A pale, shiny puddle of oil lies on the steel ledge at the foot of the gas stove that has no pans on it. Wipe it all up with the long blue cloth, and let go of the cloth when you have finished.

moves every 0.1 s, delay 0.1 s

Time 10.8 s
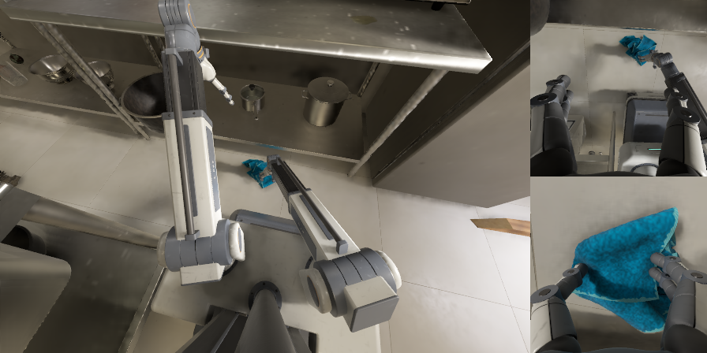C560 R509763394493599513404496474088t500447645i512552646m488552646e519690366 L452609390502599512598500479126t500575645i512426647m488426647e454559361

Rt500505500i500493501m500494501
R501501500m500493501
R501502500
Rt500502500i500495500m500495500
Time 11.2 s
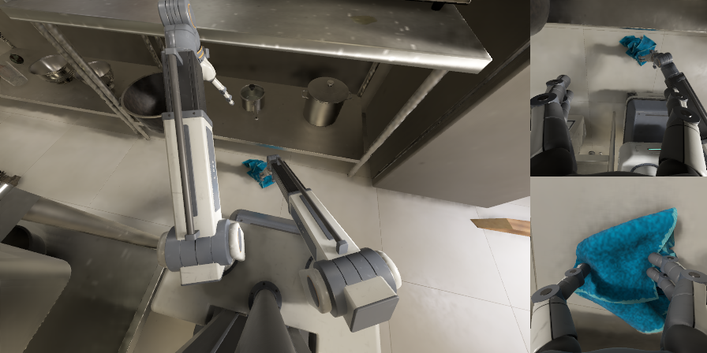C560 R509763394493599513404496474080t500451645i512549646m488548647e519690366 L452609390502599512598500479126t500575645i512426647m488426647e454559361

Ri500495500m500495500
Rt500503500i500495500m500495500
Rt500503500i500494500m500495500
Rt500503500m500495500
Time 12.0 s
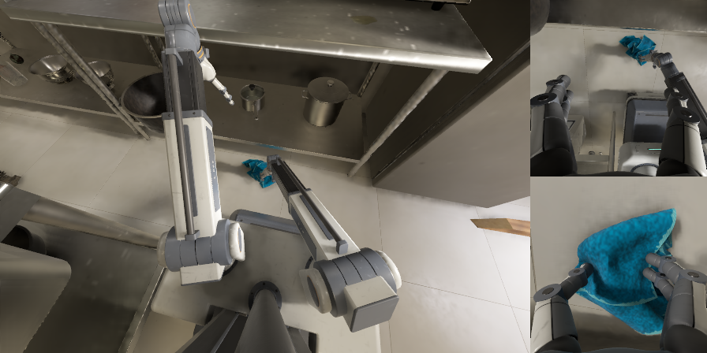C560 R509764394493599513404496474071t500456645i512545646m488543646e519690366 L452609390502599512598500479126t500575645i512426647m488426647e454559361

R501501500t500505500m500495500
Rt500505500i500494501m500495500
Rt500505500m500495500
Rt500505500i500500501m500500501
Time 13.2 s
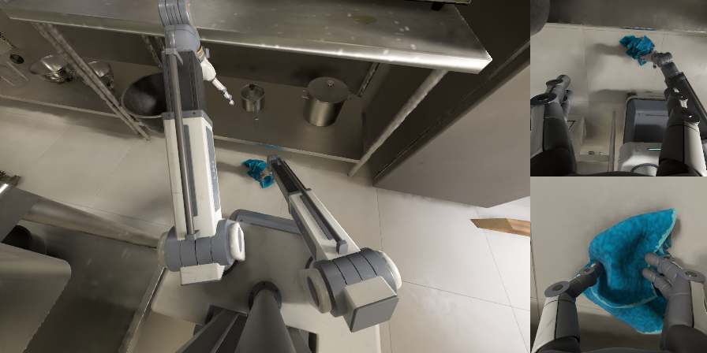C560 R509764394493599512404496474055t500472646i512544647m488542646e519690366 L452609390502599512598500479126t500575645i512426647m488426647e454559361

Rt500505500
Rt500505500
Rt500505500
Rt500506500
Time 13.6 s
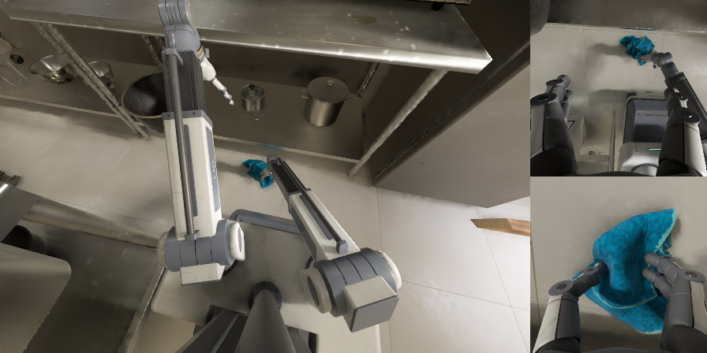C560 R509764394493599512404496474050t500476646i512544647m488542646e519690366 L452609390502599512598500479126t500575645i512426647m488426647e454559361

Rt500506500
Rt500506500
Rt500506500
Rt500506500
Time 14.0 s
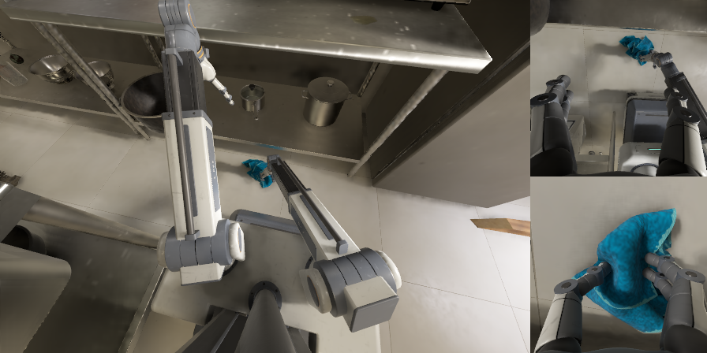C560 R509764394493599512404496474045t500482646i512544647m488542646e519690366 L452609390502599512598500479126t500575645i512426647m488426647e454559361

R500501500t500507499
Rt500507499
Rt500507499
Rt500506500
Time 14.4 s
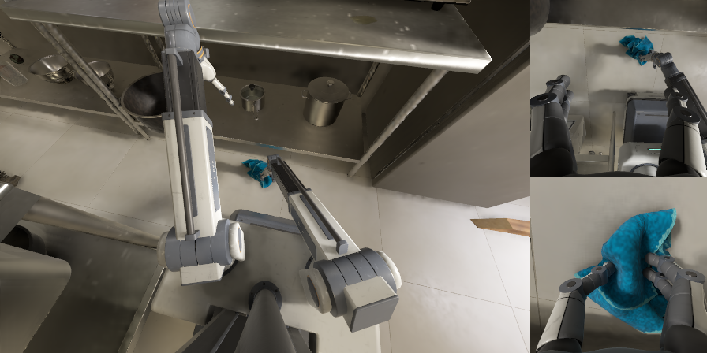C560 R509764394493599512404496474039t500488646i512544647m488543646e519690366 L452609390502599512598500479126t500575645i512426647m488426647e454559361

Rt500506500
R500502499t500506500
Rt500507499i500500499
Rt500506497i500497499m500497500
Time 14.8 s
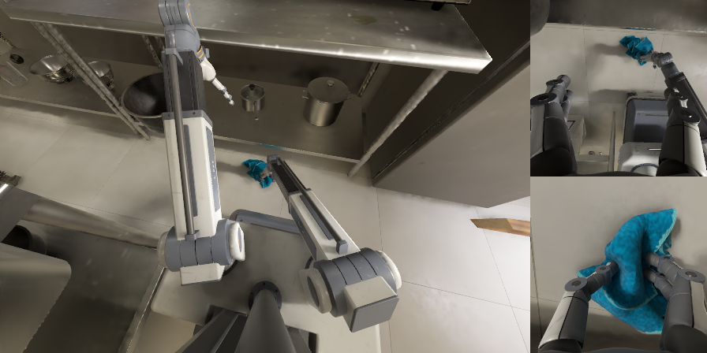C560 R509764394493599513404496474035t500492647i512544647m488543646e519690366 L452609390502599512598500479126t500575645i512426647m488426647e454559361

R500501500t500516491i500487499m500487499
Rt500524485i500478498m500478497
R500501500t500525483i500475497m500475496
R501502500t500520488i500478497m500477496
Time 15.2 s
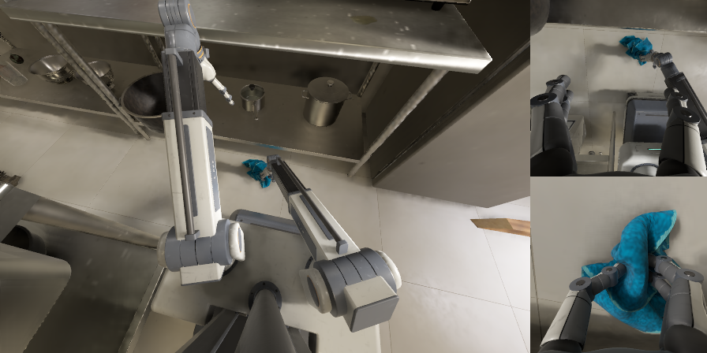C560 R509764394493599513404496474015t500505640i512537646m488537646e519690366 L452609390502599512598500479126t500575645i512426647m488426647e454559361

Ri500481497m500478496
hold
Rt500516489i500481496m500477495
hold
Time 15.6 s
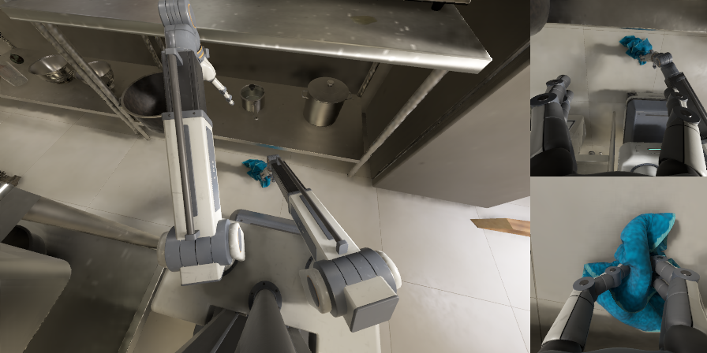C560 R509764394493599513404496474011t500508640i512534646m488536646e519690366 L452609390502599512598500479126t500575645i512426647m488426647e454559361

Ri500481496
Ri500480496m500476495
R501500499 L500497500
R501497499e499497499 L500493500e500494500
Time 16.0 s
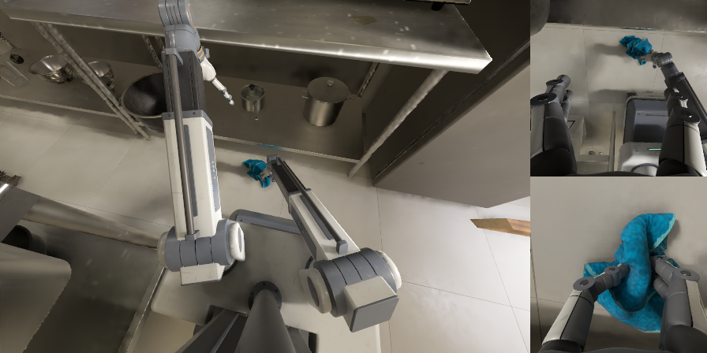C560 R509764394493599513404496474011t500507641i512534646m488536646e519690366 L452609390502599512598500479126t500575645i512426647m488426647e454559361

R501492500e499493499 L500489499e500490499
R501486500t500517488e499487500 L500485499e500486499
R500481500i500482495m500476494e500483500 L500482499e500483500
R500477500e500478500 L500477499e500479500
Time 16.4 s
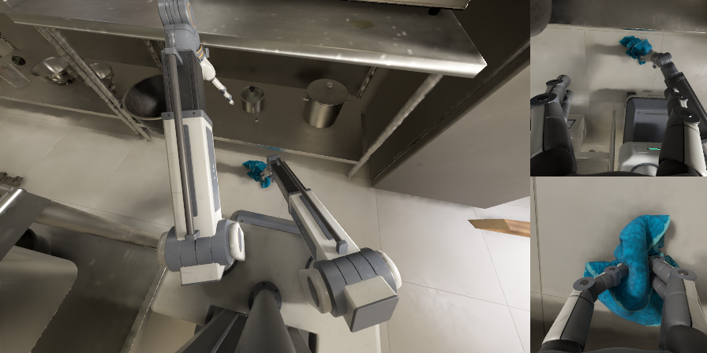C560 R509764394493599513404497474009t500507641i512530646m488534646e519691366 L452608390502599512598500479126t500575645i512426647m488426647e454560361

R500473500e500475500 L501473499e500475500
R500474500e500476500 L501474500e501475501
R500474500e500476500 L500475500e500476500
R500479500e500480500 L500479499e500480500
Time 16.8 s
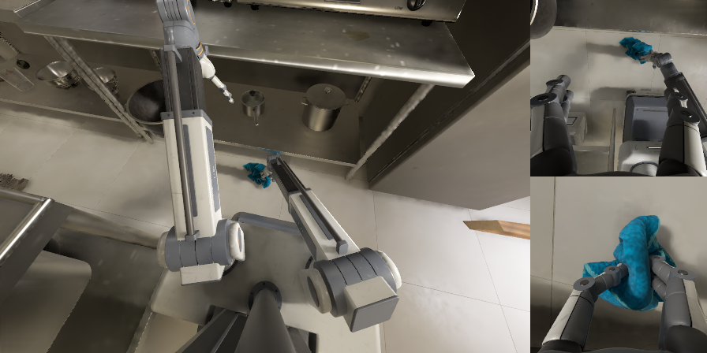C560 R509762394494599513404497474007t500507641i512530646m488532646e519689366 L452606390502599512598500479126t500575645i512426647m488426647e454557361

R500479500e500480500 L500478499e500480500
R500478500e500479500 L500477499e500478500
R500474500e500476500 L500475499e500476500
R500474500e500475500 L500475499e500476500
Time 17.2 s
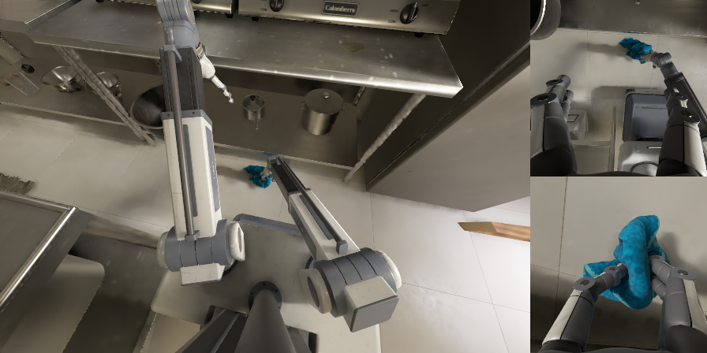C560 R509763394494599513403497474007t500507641i512530646m488532646e518690366 L452607390502599512598500479126t500575645i512426647m488426647e454559361

R500474500e500476500 L501474499e500476500
R500478499e500479500 L500478500e500479501
R500478499e500479500 L500478499e500479500
R500477500e500479500 L500478499e500479500
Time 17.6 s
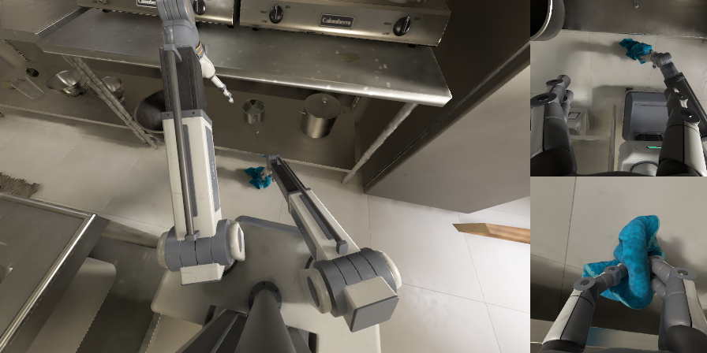C560 R509762394494599513403497474007t500507641i512530646m488532646e518690366 L452607390502599512598500479126t500575645i512426647m488426647e454558361

R500477500e500479500 L501477499e501478500
R500478500e500479500 L501478500e500479500
R500476500e500478500 L500476499e500477500
R500477500e500478500 L500477499e500478500
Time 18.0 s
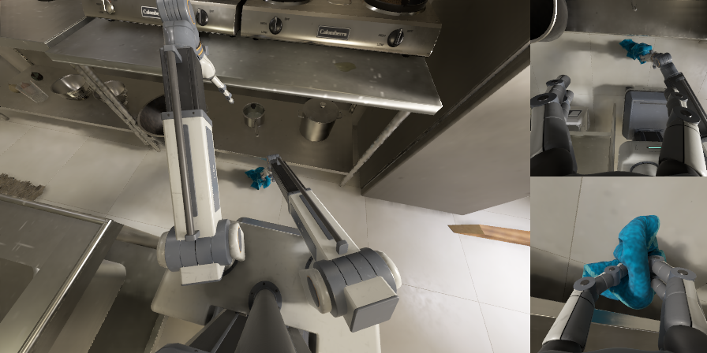C560 R509763394494599513403497474007t500507641i512530646m488532646e518690366 L452607390502599512598500479126t500575645i512426647m488426647e454559361

R500475500e501477500 L500475499e500477500
R500477500e501478500 L500477499e500478500
R500476500e501477500 L500476499e500477500
R500476499e501477500 L500475499e500477500
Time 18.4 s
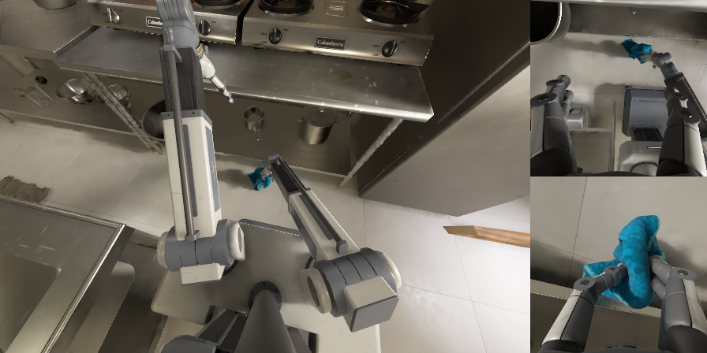C560 R509763394494599513404497474007t500507641i512530646m488532646e518690366 L452607390502599512598500479126t500575645i512426647m488426647e454559361

R500477499e501478499 L500477500e500478500
R500477500e500478500 L500478499e500479500
R500475500e500476500 L501476499e500477500
R500474500e501476500 L501474499e500476500
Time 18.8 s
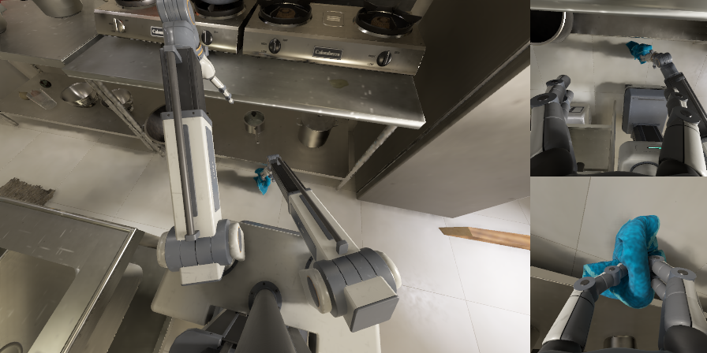C560 R509763394494599513403497474007t500507641i512530646m488532646e518689366 L452607390502599512598500479126t500575645i512426647m488426647e454558361

R500476500e501478500 L501476499e500478500
R500480500e501481500 L500480499e500481500
R501479499e501480500 L500479499e500480500
R500477499e501478500 L500476499e500478500
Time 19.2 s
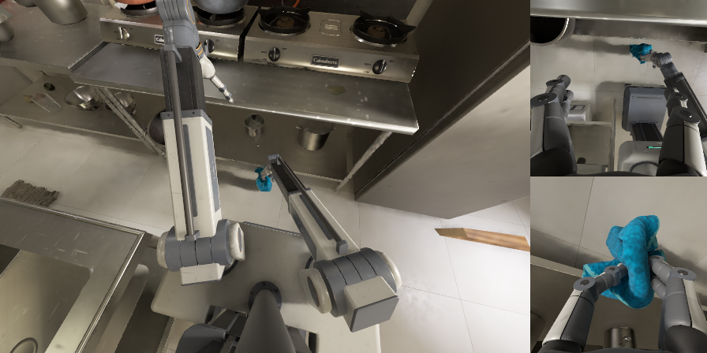C560 R509763394494599513404497474007t500507641i512530646m488532646e518690366 L452607390502599512598500479126t500575645i512426647m488426647e454559361

R500479500e500480500 L500479499e500481500
R500480500e500481500 L500480499e500482500
R500480500e500481500 L500481499e500482500
R500483499e500483500 L500483499e500483499
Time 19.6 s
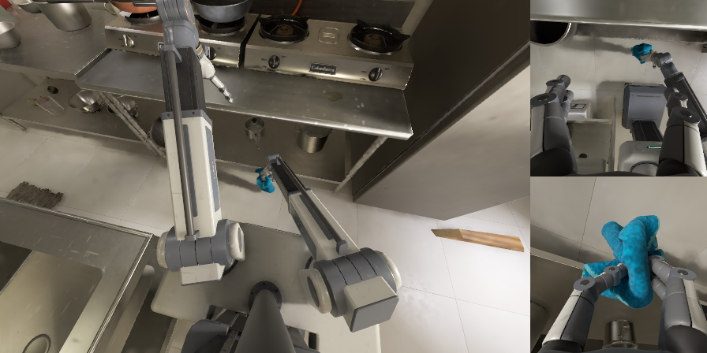C560 R509763394494599513403497474007t500507641i512530646m488532646e518690366 L452607390502599512598500479126t500575645i512426647m488426647e454559361

R500487500 L501488499
R500492500e500493500 L501492499e500493500
R500495500
hold
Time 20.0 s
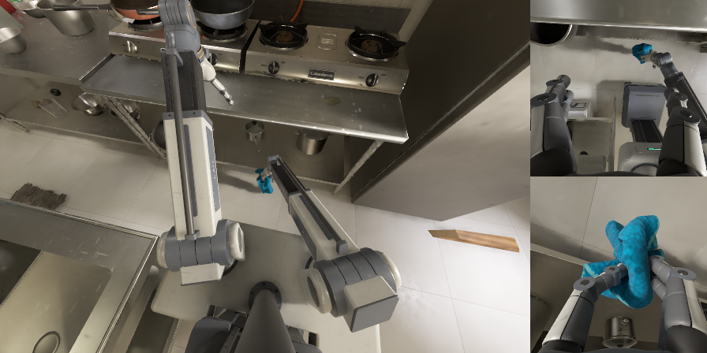C560 R509765394494599513403497474007t500507641i512530646m488532646e518691366 L452609390502599512598500479126t500575645i512426647m488426647e454560360

hold
hold
hold
hold
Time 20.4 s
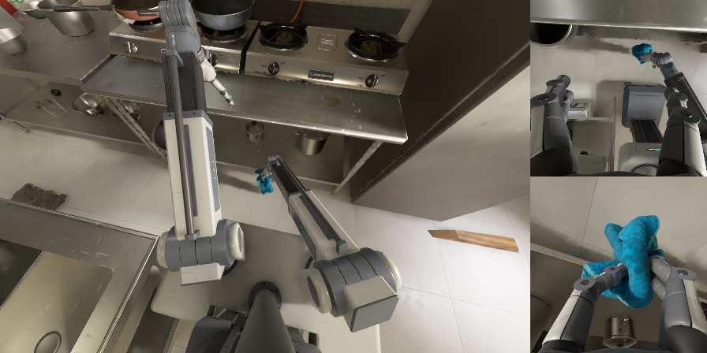C560 R509765394494599513403497474007t500507641i512530646m488532646e518691366 L452609390502599512598500479126t500575645i512426647m488426647e454560360

hold
hold
L500498499
hold
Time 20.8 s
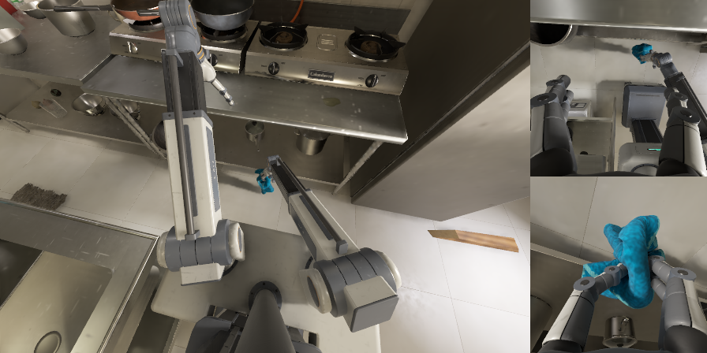C560 R509765394494599513403497474007t500507641i512530646m488532646e518691366 L452609390502599512598500479126t500575645i512426647m488426647e454560360

hold
hold
hold
hold
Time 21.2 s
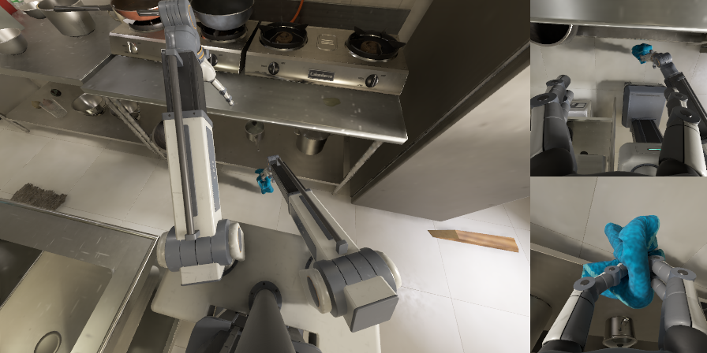C560 R509765394494599513403497474007t500507641i512530646m488532646e518691366 L452609390502599512598500479126t500575645i512426647m488426647e454560360

hold
hold
hold
hold
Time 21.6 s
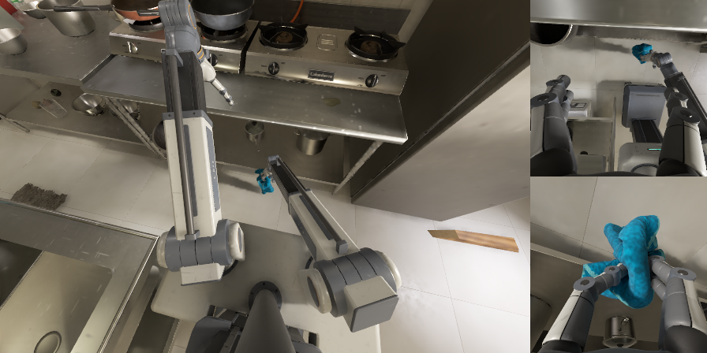C560 R509765394494599513403497474007t500507641i512530646m488532646e518691366 L452609390502599512598500479126t500575645i512426647m488426647e454560360

hold
hold
R502493499
R504485498
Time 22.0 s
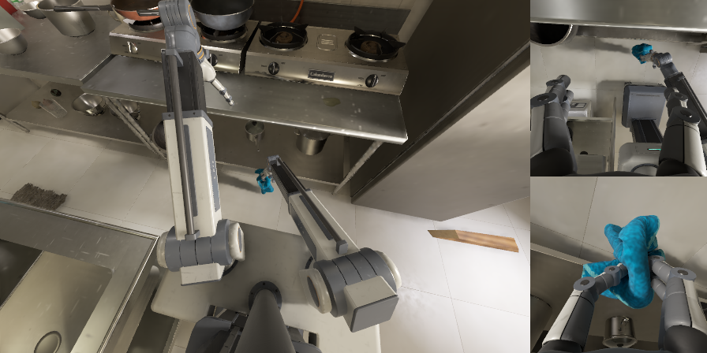C560 R509765394494599513403497474007t500507641i512530646m488532646e518691366 L452609390502599512598500479126t500575645i512426647m488426647e454560360

R507471495501501500500
R510460493501502500500
R512450492501503500500
R514445492502503500500
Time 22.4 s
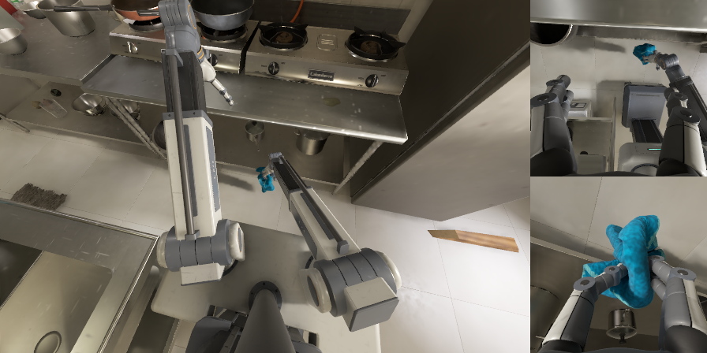C560 R512753392494599514403497476007t500507641i512530646m488532646e521682363 L452609390502599512598500479126t500575645i512426647m488426647e454560361

R514443491502503500500
R514443491501503500500
R514443491501503500500
R515443491501504500500
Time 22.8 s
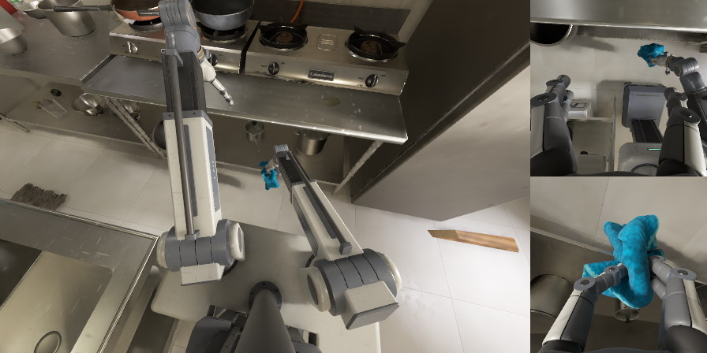C560 R518730389494599516402498480007t500507641i512530646m488532646e525663357 L452609390502599512598500479126t500575645i512426647m488426647e454560361

R515443490502504500500
R514443491502503500500
R514443491501503500500i500483496
R514443492501503500500
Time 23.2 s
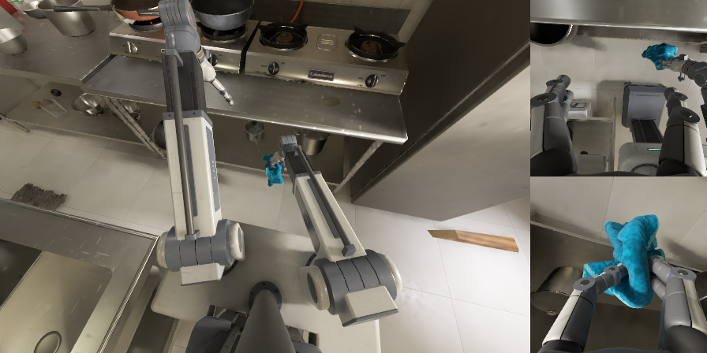C560 R524705385495598519401498485007t500507641i512529645m488532646e532639349 L452609390502599512598500479126t500575645i512426647m488426647e454560361

R514443491502503500500
R514443491502503500500
R514443491501504500500
R514443492501504500500
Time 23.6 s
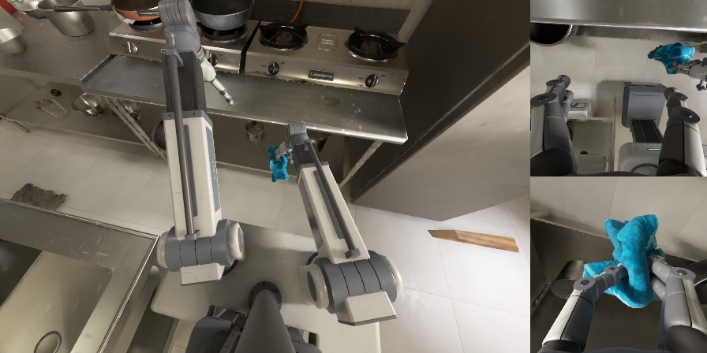C560 R529685382496598521401498488006t500507641i512529646m488531646e535625345 L452609390502599512598500479126t500575645i512426647m488426647e454560361

R514443492502503500500m500479494
R514443493503503500500
R513443494503504500500
R512443496504504500500
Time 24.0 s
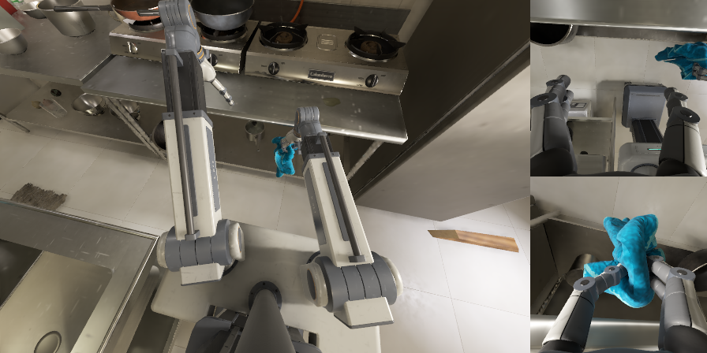C560 R535662379497597524400498493006t500507642i512529646m488531646e539607340 L452609390502599512598500479126t500575645i512426647m488426647e454560361

R511442499505504500500
R510442502507503500500m500479494
R509442506508504500500
R508443509509504500500
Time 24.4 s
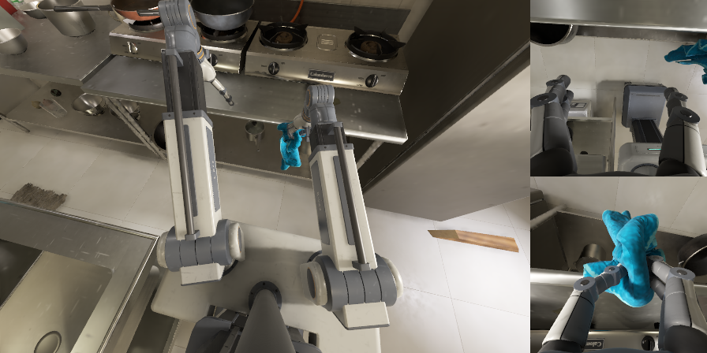C560 R539639379498595532400499497006t500507642i512528646m488531646e542590336 L452609390502599512598500479126t500575645i512426647m488426647e454560361

R509444512510504499500
R510445514511504499500
R511445515511504499500m500479494
R511445517510504500500
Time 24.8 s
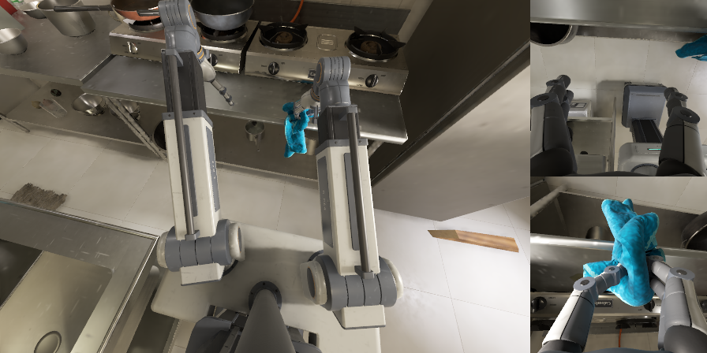C560 R543617385500590544400499502006t500507642i512528646m488530646e544574335 L452609390502599512598500479126t500575645i512426647m488426647e454560361

R512445518510503499500
R513446519510503499500
R513447519510504499500i500483496
R514448521510504499500
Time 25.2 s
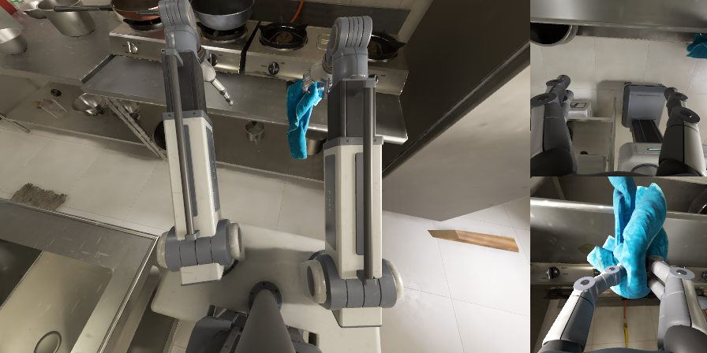C560 R548595393503583556400500507004t500507642i512528646m488528646e546559337 L452609390502599512598500479126t500575645i512426647m488426647e454559361

R515449523510503499500
R517450525509503499500
R518452526509503499500
R519453528509503499500
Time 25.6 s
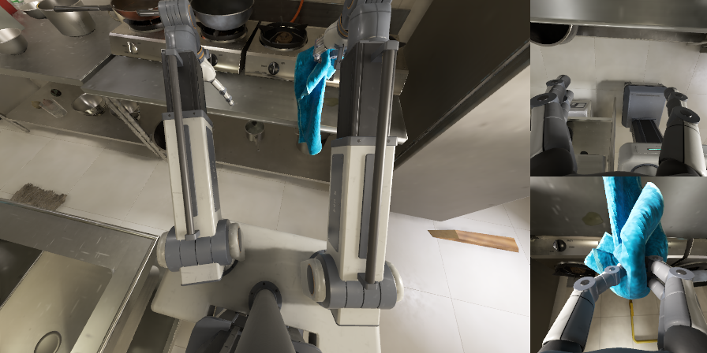C560 R555572404508575566401500512004t500507642i512528646m488527646e550542344 L452609390502599512598500479126t500575645i512426647m488426647e454560360

R521457531508503498500
R522460534508503498500
R525465538507503499500
R527470540506502499500t500518486
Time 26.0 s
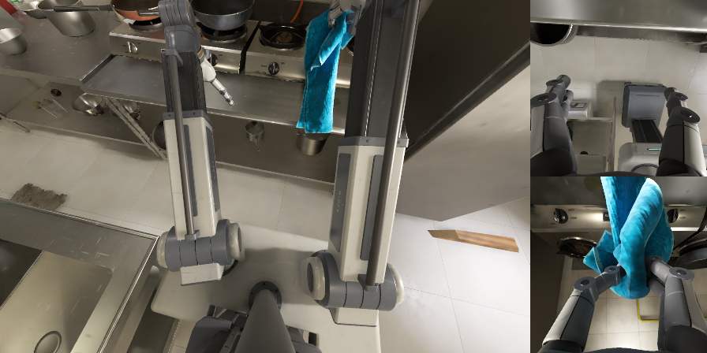C560 R563558416511568572401500515004t500507642i512528646m488527646e554533351 L452609390502599512598500479126t500575645i512426647m488426647e454560360

R526480539504501499500
R523489534503501500500
R518501523501501500500
R515512513499501500500
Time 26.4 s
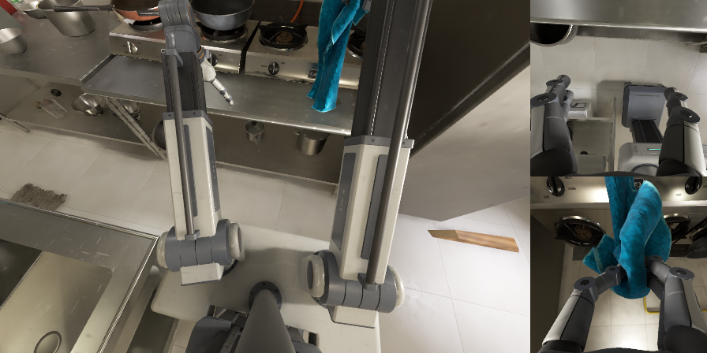C560 R573551431513565575401500517004t500507642i512528645m488527646e562526364 L452609390502599512598500479126t500575645i512426647m488426647e454560360

R511528506497500501500
R509541504495500501500
R508551503493500501500
R506554502492500501500
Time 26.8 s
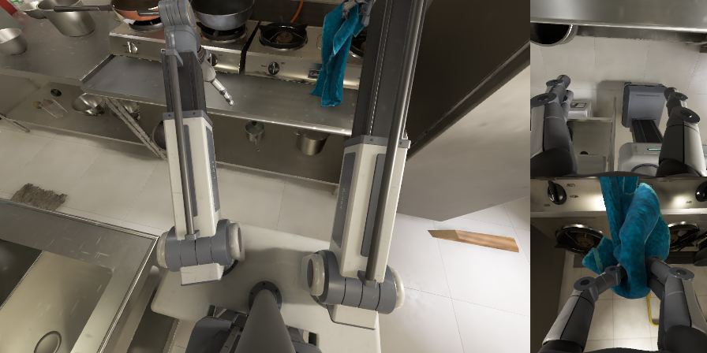C560 R577564435512569571401500517004t500507642i512528646m488527646e566534370 L452609390502599512598500479126t500575645i512426647m488426647e454559360

R505556501492500502500
R504556501492500502500
R504556501492501502500i500484495
R503556501492501501500
